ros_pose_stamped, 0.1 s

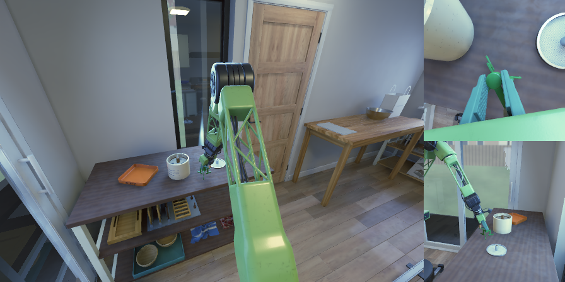R 894 -99 931, 39 17 -90, 39 -92 0, 25. Camera 26 163 1578, 84 -31 -44, -35 -94 0
pose: {position: {x: 0.8941, y: -0.0987, z: 0.9308}, orientation: {x: -0.956, y: -0.196, z: -0.214, w: 0.044}}
gripper: {position: 0.0246}

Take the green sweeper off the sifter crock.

pose: {position: {x: 0.8942, y: -0.0988, z: 0.9198}, orientation: {x: -0.956, y: -0.196, z: -0.213, w: 0.044}}
gripper: {position: 0.0000}
